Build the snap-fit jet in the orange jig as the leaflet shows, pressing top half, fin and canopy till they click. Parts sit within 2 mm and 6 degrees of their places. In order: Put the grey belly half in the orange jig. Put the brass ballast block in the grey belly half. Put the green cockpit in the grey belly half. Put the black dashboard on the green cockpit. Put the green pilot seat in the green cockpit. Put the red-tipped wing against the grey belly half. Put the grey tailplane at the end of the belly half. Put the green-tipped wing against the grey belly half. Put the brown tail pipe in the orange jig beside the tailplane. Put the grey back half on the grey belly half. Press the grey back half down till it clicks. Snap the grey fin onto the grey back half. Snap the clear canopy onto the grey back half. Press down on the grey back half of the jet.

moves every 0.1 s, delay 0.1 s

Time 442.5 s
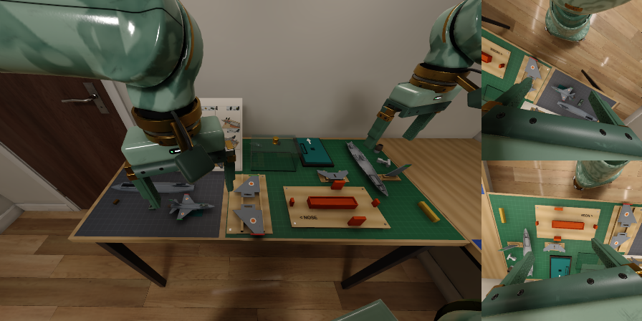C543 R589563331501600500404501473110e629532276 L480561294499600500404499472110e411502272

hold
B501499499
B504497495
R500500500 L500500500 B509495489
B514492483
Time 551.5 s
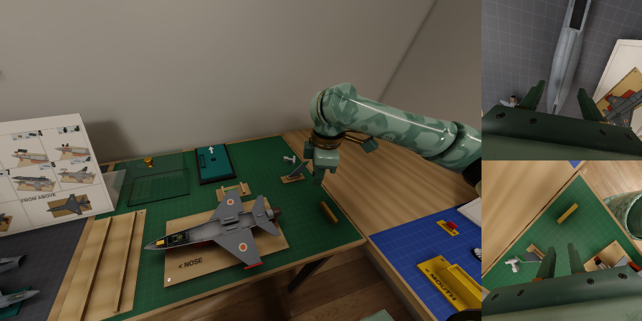C543 R555594330512599498480500402024e612552299 L331613279500600500474500596064e364547216

R499499515501470508500
R497499518500471507500
R493500530500479505500
R489503542500488502500
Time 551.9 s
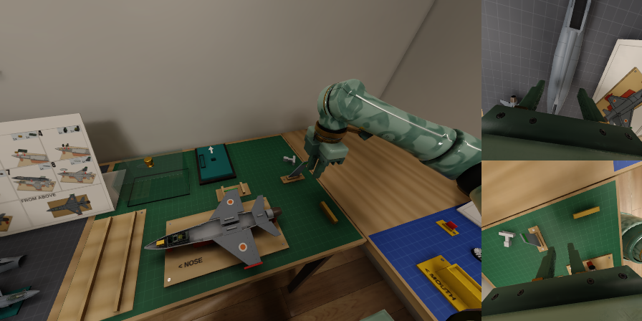C543 R554594337501600500522499402024e612557298 L330613279500600500474500596064e364547216

R488508542
R490512532
R494512519
R498511509
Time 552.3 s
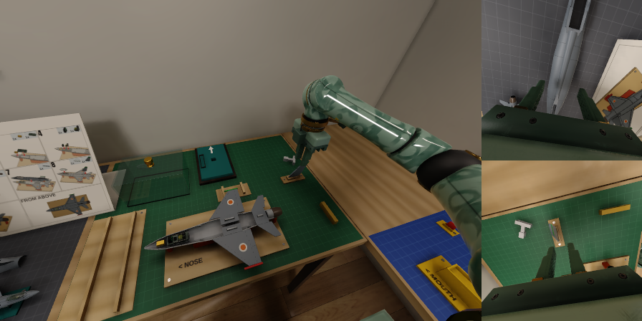C543 R550598353500600499528499404024e602561305 L331613279500600500474500596064e364547216

R500507502
hold
hold
R500499500
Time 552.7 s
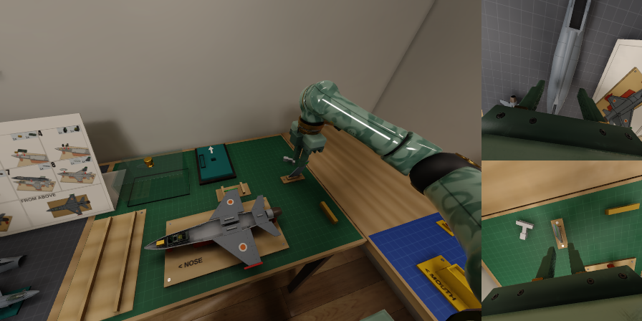C543 R550601354500600500528500404024e600563305 L331613279500600500474500596064e364547216

hold
L501502499
L502506499
R500499499500500501500 L502513498
L502517499
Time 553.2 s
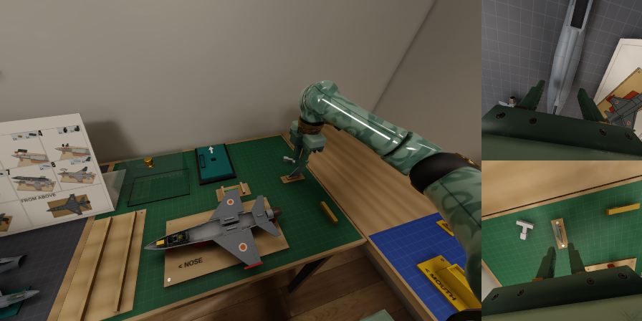C543 R549601354500600500528500404024e600563305 L331615279500600500474500596064e364547215

L501517499
R500500500 L500515499
L500510499
L500505500
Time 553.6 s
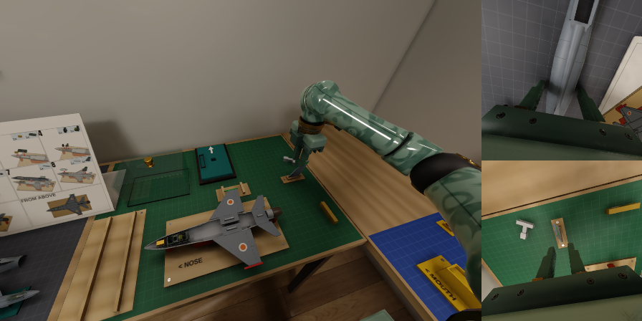C543 R549601354500600500528500404024e600563305 L331622278500600500473500596064e364549216

hold
hold
L500500499500500499482
hold
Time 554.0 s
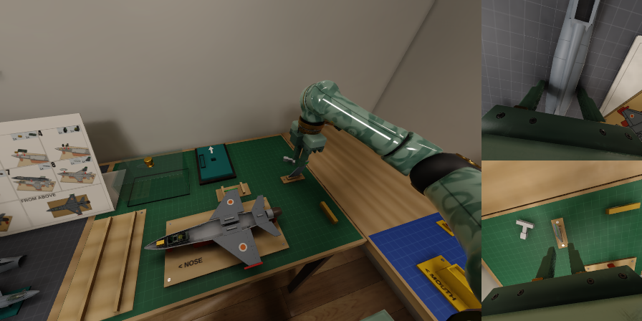C543 R549601354500600500528500404024e600564305 L331622278500600500474500596063e364550217

L501499500500500500500
hold
L500499500500500500496
hold
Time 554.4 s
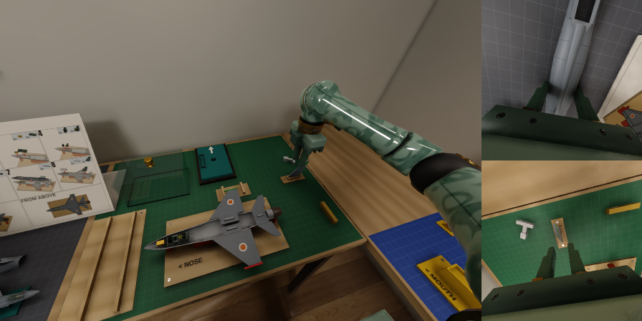C543 R549601354500600500528500404024e600564305 L331622278500600500474500596050e364550217

hold
hold
L500495499
L500488499e499493498
L500477499
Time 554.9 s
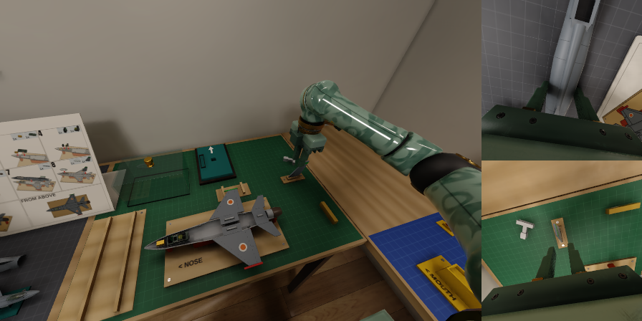C543 R549601354500600500528500404024e600563305 L331620278500600500474500596050e364548216

L502468500
L511464501
L523465503
L537470505
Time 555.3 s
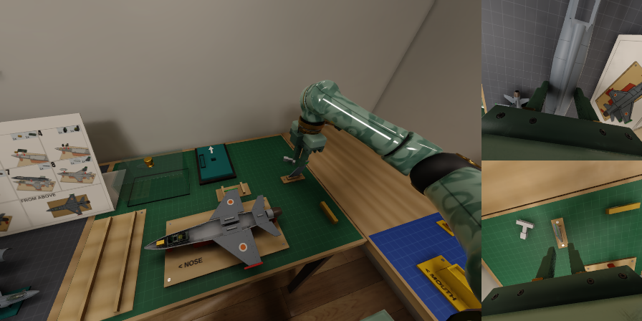C543 R549600354500600500528500404024e600563305 L334609279500600500474500596050e364545214

L548476508
L553483508
L555487509
L556490509
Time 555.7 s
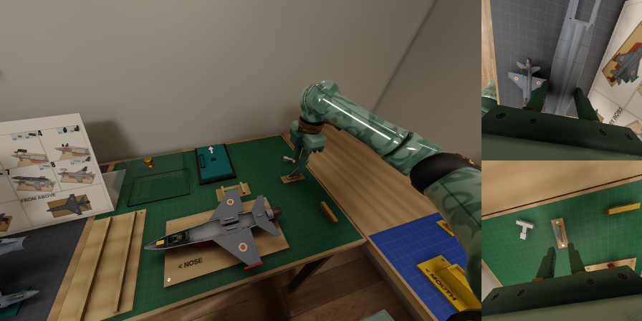C543 R549601354500600500528500404024e600563305 L353600282499600500474500596050e364543210

L557491509
L557492509500500499500e500495512
L557494509
L557495509
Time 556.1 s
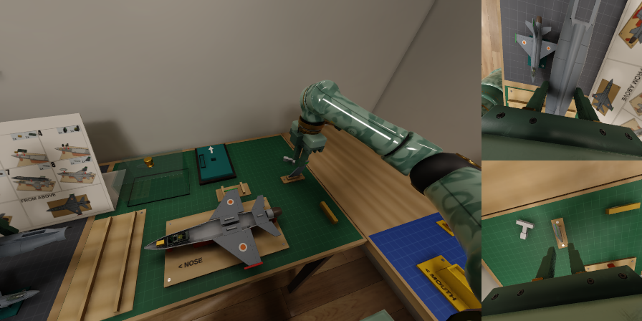C543 R549601354500600500528500404024e600563305 L379596286500600500473500596050e364541215

L558496508
L558496509
L557496509500500499500
L556497509
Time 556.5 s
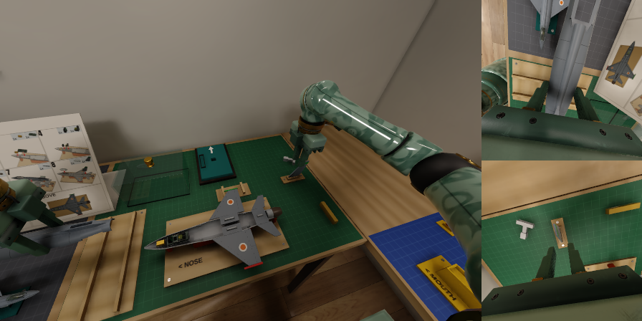C543 R549601354500600500528500404024e600563305 L400594290499600500473500596050e365541224

L557497508
L557498508
L556498509
L556498509
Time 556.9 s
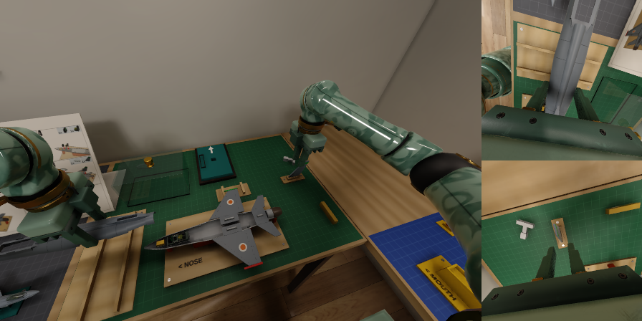C543 R549601354500600500528500404024e600563305 L423594293500600500473500596050e370539241

L556498509500500499500
L556499508
L556499508
L555500509
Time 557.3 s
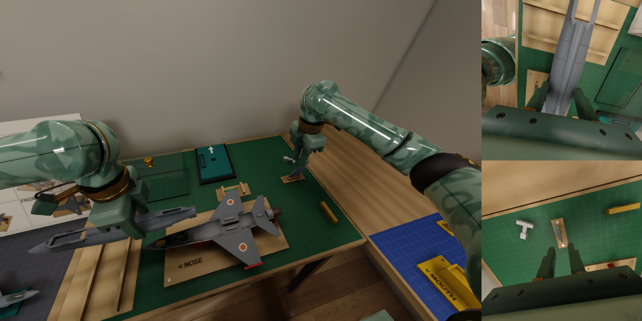C543 R549601354500600500528500404024e600563305 L446593297500600500473500596050e382536260

L556501509
L556502509
L556503509
L555505509
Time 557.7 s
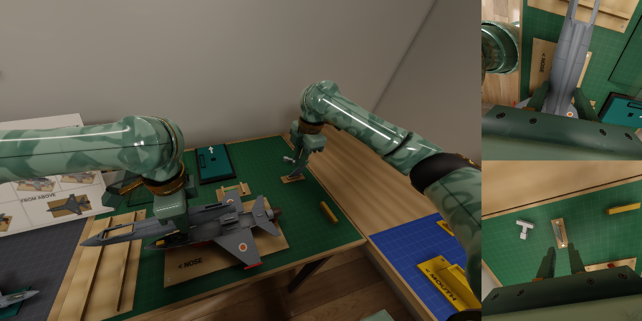C543 R549601354500600500528500404024e600563305 L470594301499600500473500596050e399534275

L552508509
L544513508
L533516506
L518516503
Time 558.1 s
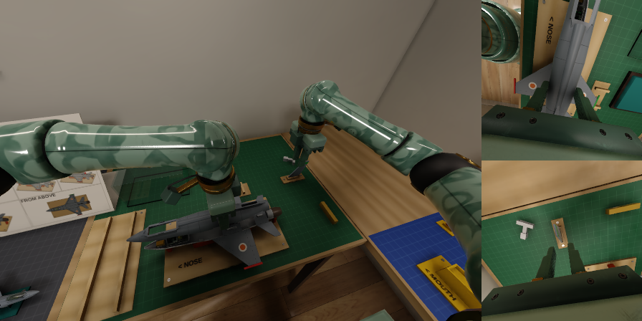C543 R549601354500600500528500404024e600563305 L491599304499600500473500596050e422536286

L506512501
L500507500500500499500
hold
hold
